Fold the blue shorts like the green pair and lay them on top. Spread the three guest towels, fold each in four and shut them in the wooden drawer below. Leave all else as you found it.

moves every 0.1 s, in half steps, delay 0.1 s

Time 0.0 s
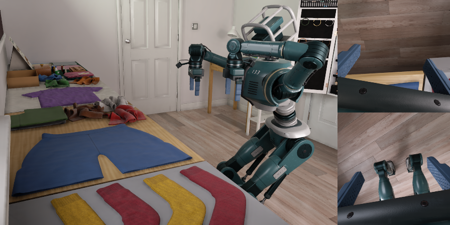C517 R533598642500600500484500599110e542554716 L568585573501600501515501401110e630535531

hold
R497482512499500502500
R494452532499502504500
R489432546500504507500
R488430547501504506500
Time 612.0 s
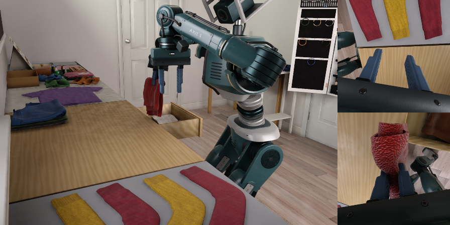C517 R481589648482596479565528571015e550531702 L499556477500600500401500483041e557531438

R522506558502526501500
R520506549500526500500
R515506543500526500500
R512508537500524500500
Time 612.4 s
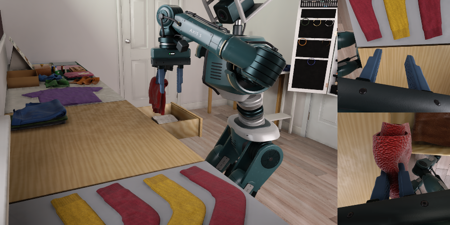C517 R485591660478596483578528556014e563521699 L499556477500600500401500483041e557531438

R510508525500520500500
R505510518499516502500
R503514514
R504518512498504503500
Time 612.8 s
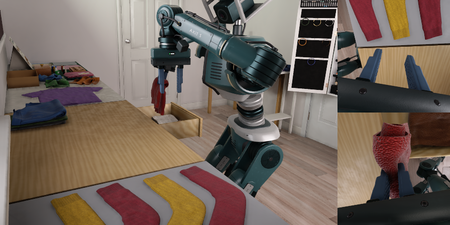C517 R486593665475596486584529545014e568518697 L499556477500600500401500483041e557531438

R503524509498504503500
R503528509499504504500
R502532508499502504500
R502534508497502505500
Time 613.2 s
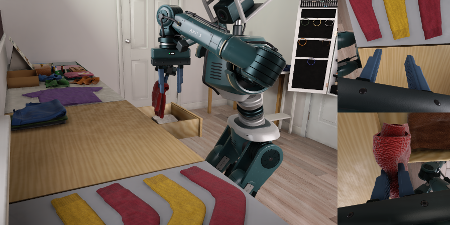C517 R487599668472595486585531543014e569518697 L499556477500600500401500483041e557531438

R502536508
R501540506498502503500
R501542503499504504500
R501544503498504506500
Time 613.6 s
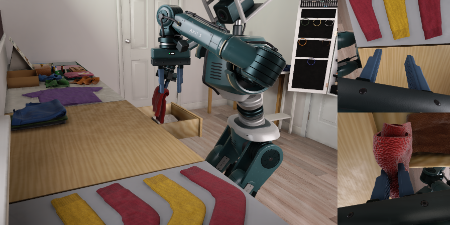C517 R487607669470594485584534542014e567519697 L499556477500600500401500483041e557531438

R501546503497502505500
R501542503498502503500
R500526500
hold
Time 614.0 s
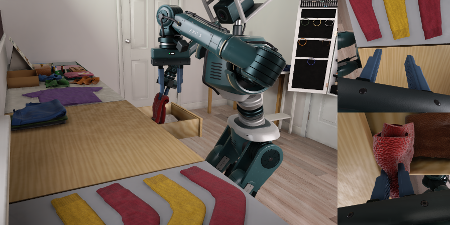C517 R487617670467593484584537540014e563521699 L499556477500600500401500483041e557531438

hold
R500498500499500502500
hold
hold
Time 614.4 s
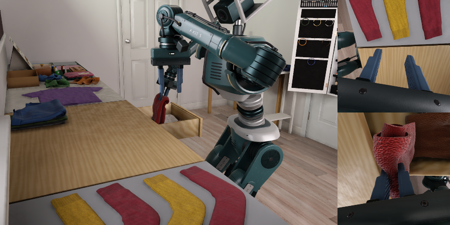C517 R487617669467593484584537540014e563521699 L499556477500600500401500483041e557531438

hold
hold
hold
hold
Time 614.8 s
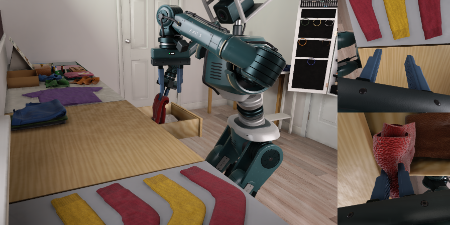C517 R487617669467593484584537540014e563521699 L499556477500600500401500483041e557531438

hold
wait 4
R487502494498500503500
R474504488497500508500
R474506488496502509500
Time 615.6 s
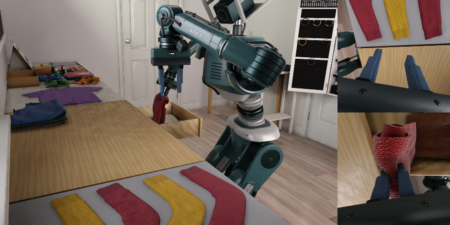C517 R486617669466592483583538540014e562522699 L499556477500600500401500483041e557531438

R482508491496502509500
R491512496
R496514499498500503500
R500518500
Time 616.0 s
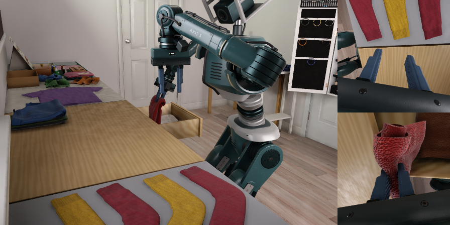C517 R482619667461590482581543538014e560524700 L499556477500600500401500483041e557531438

R504520501
R504518501
R505514503
R510512507500500500500
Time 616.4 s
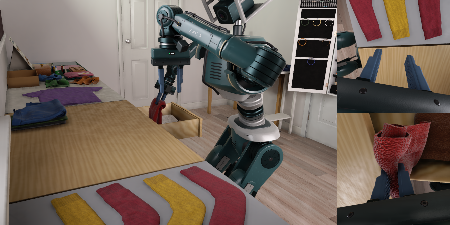C517 R483624667460590481581544538014e558526701 L499556477500600500401500483041e557531438

R516510508
R521508509
R524506511500500500500
R526506512501500498500
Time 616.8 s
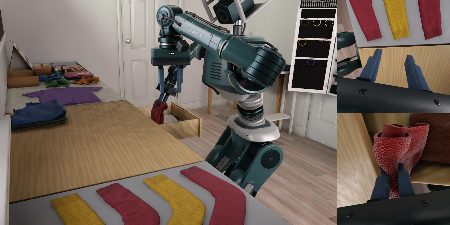C517 R486626669461590481581544538014e559525701 L499556477500600500401500483041e557531438

R523508508e509496497
R521510509501500498500e513500499
R521512509e504498498
R521512509501500498500e499496497
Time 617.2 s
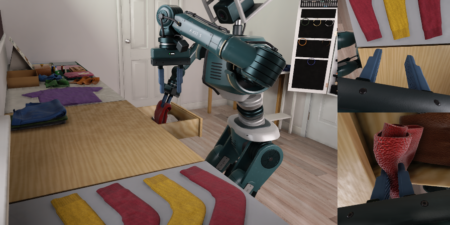C517 R491628671462591482582542539014e561523700 L499556477500600500401500483041e557531438

R519514510499500497500e501498498
R519514510499500497500
R521514509501500498500
R521516509502500497500
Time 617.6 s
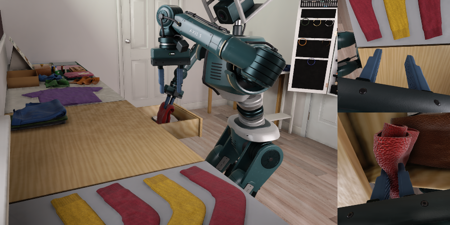C517 R495631673464591482583540539014e561523700 L499556477500600500401500483041e557531438

R519516508
R519516508501500498500
R519516508501500498500
R511510505501502498500
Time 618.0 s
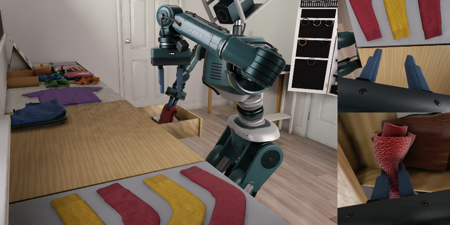C517 R500635675465592483583538540014e561523700 L499556477500600500401500483041e557531438

R503504502
hold
hold
hold
R509508504502500497500
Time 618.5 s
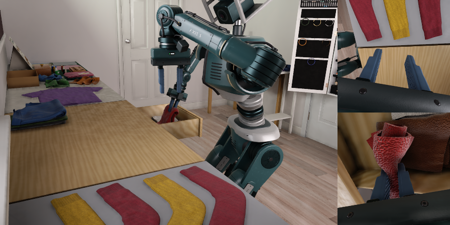C517 R501636676466593484584538540014e561523700 L499556477500600500401500483041e557531438

R518518509503500492500
R519522510504500491500
R521522509504500491500
R521520509504500491500
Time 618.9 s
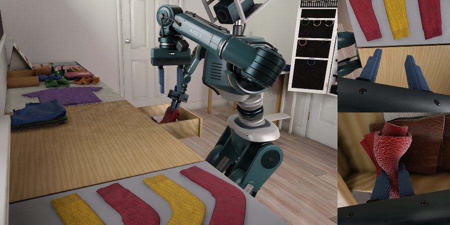C517 R504639677470594485585533540014e560525700 L499556477500600500401500483041e557531438

R521520509506500492500
R518520509506500492500
R516520508505500489500
R516520508505500489500
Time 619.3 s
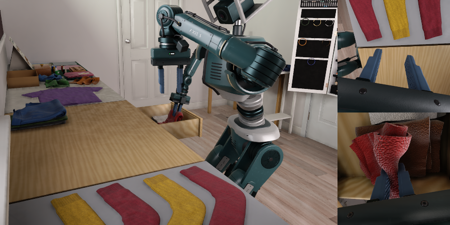C517 R508644679476596489587527542014e559527701 L499556477500600500401500483041e557531438

R516518508505500489500
R514516507504500491500
R514518507505500489500
R514518507507500490500
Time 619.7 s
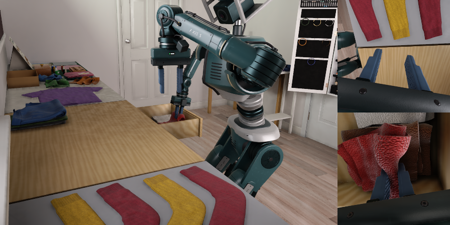C517 R512648681483598492589519542014e556529702 L499556477500600500401500483041e557531438

R514516507507500490500
R513516506505500489500
R513516506505500489500
R511516505505500489500
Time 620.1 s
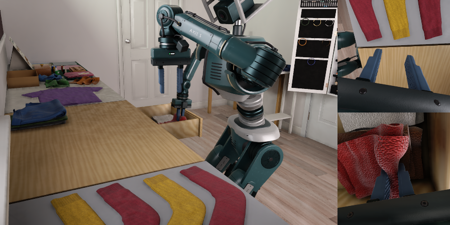C517 R515652682491599496590510543014e553532702 L499556477500600500401500483041e557531438

R509516504504500491500
R506510502504500493500
R503502499502500497500
hold
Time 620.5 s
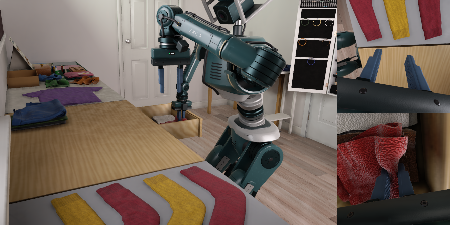C517 R517655683497600499590503543014e551534703 L499556477500600500401500483041e557531438

hold
R503500502500500500505
R505500503500500500510
R505500503500500500505
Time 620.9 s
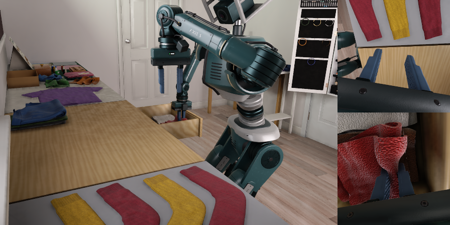C517 R517655683497600499590503543015e551534703 L499556477500600500401500483041e557531438

R503500502500500500505
hold
R502500501500500500516
R503500502
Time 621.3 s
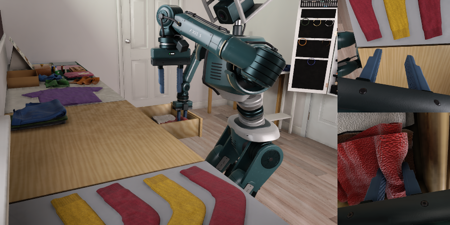C517 R518655683497600499590503543030e551534703 L499556477500600500401500483041e557531438

R503498502500500500508
R503498502
R503496499
R503490499
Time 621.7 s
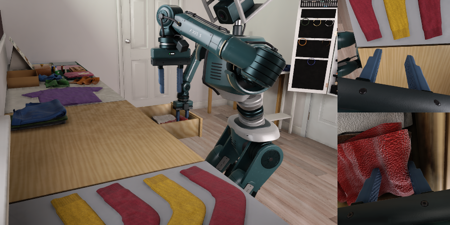C517 R518654684497600499590503543046e552533703 L499556477500600500401500483041e557531438

R503482502501500498500
R503476502
R503470502499500497503
R503466502501500496500
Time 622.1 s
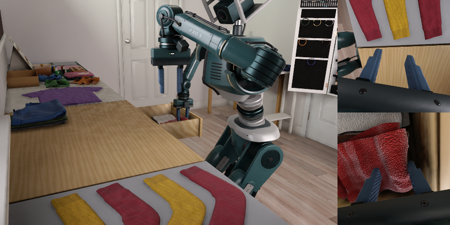C517 R519651684498600499590503543046e554530702 L499556477500600500401500483041e557531438

R502464501502498497504
R500466500
R498468499
R493470496500498500500e520486494
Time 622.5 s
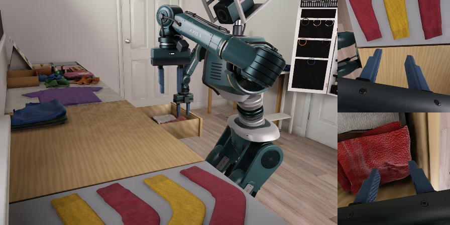C517 R519643685500600500590500544051e557525701 L499556477500600500401500483041e557531438

R490470493500496500500
R485470490500496500500
R482470488500496500503
R476468486500496500500
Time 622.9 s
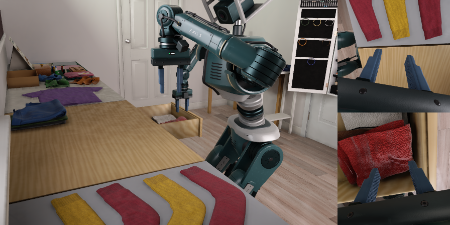C517 R517636683500600500589500546051e561522699 L499556477500600500401500483041e557531438

R472468484500496500500
R467468481500496500500
R467468478500496500500
R465468477500496500500
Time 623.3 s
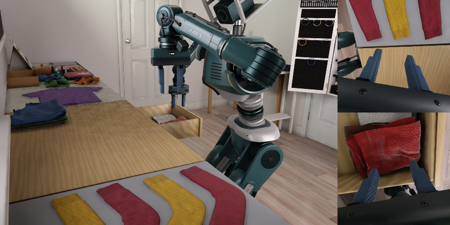C517 R511629679500600500587500549054e562521699 L499556477500600500401500483041e557531438

R464470479500496500503
R480482487
R493494496
hold
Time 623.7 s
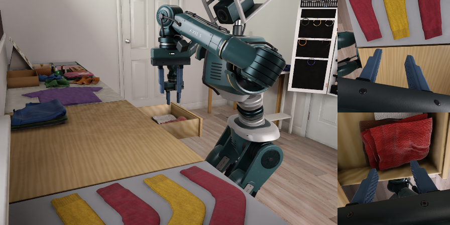C517 R505623675500600500586500551057e560522700 L499556477500600500401500483041e557531438

hold
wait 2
R507498514500488500496
R517494528500476500491
R521494533498472499500
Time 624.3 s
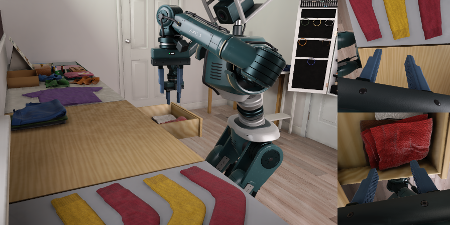C517 R505623676500600500584500554053e561521699 L499556477500600500401500483041e557531438

R521494533498472499497
R520496532500472500500e524488492
R519496529500472500496
R521498530500472500500
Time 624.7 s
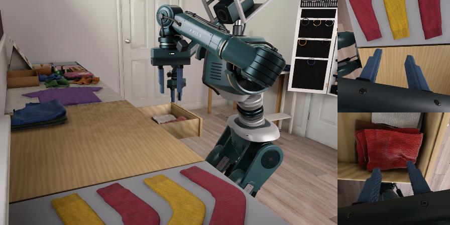C517 R510622684500600500571501571044e566517697 L499556477500600500401500483041e557531438

R522498529501472498495
R520498528501472498500
R521498526500472500497
R522500524500472500500
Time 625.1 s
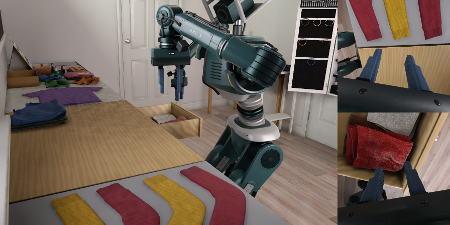C517 R514621690500600500554500584036e570515695 L499556477500600500401500483041e557531438

R522500524500472500496
R521500523499472502500
R523500520498474503497
R524502518497474508500
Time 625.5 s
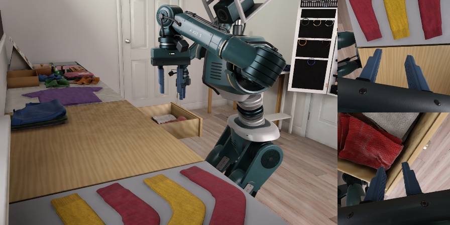C517 R519621695499600499535501594029e573513693 L499556477500600500401500483041e557531438

R526504519495476511496
R527506520495476511500
R527508520495474511497
R528508519495474511500
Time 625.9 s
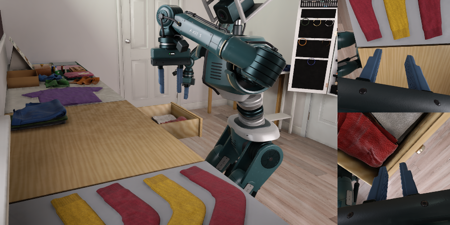C517 R525622700492600496516505599022e581513691 L499556477500600500401500483041e557531438

R530510520497474512497
R528512519497474512500
R528514516495474511496
R529516514496476509500
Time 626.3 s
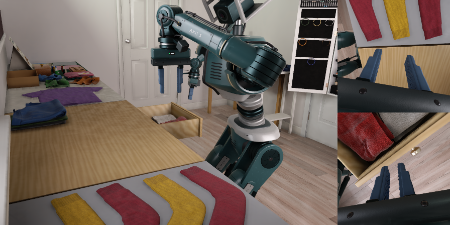C517 R531624704484598491496509600016e590518688 L499556477500600500401500483041e557531438

R526516512496476509500
R522516510495474511500
R519518508497474512496e518526495
R514518507497474512500e503516502
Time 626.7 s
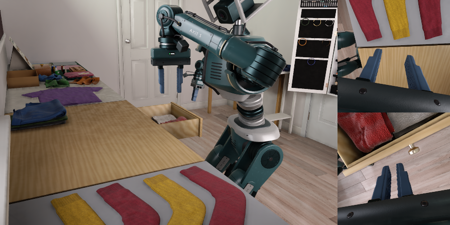C517 R536628707478596483476511597012e598526686 L499556477500600500401500483041e557531438

R511518505495476511500e499514504
R506520502495482511500e498520506
R503522499496488509500e502522504
R501526498497494508500
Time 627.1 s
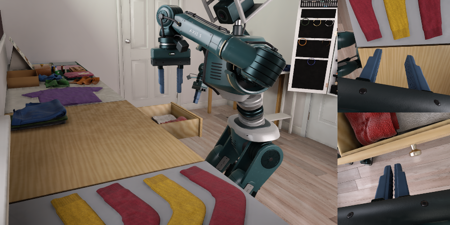C517 R539632708473593476460511591005e598530687 L499556477500600500401500483041e557531438

R501532498497500508495
R501536498496502509500
R499536497496502509500
R499534497496500509500
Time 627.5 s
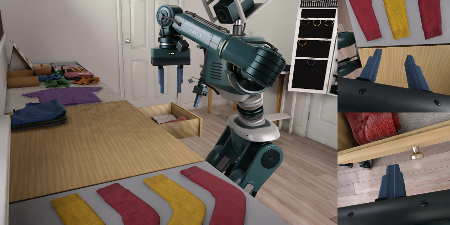C517 R539639708467591473457511590000e600538687 L499556477500600500401500483041e557531438

R499532497496500509500
R499526497496502507500
R497522498497502505500
R493520496498500506500
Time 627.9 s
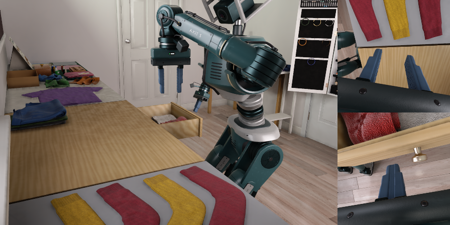C517 R539646707461587471457511590000e602546686 L499556477500600500401500483041e557531438

R492518494498500506500
R491516496497502505500
R491514496497500505500
R492508497
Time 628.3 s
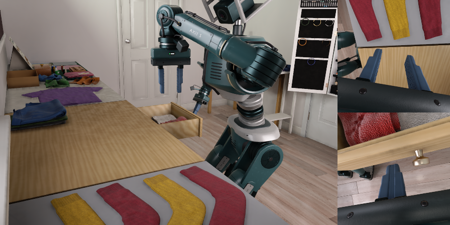C517 R537650706457585469457511590000e602552686 L499556477500600500401500483041e557531438

hold
hold
hold
R498500499
R495500497
